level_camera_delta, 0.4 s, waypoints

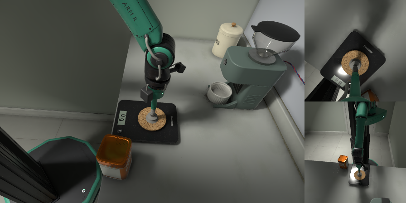R 38 521 368, 0 100 0, 68 0 -73, 0. Camera 548, 6 76 65, 100 -7 0

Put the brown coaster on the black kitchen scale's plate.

R499507500500500500500
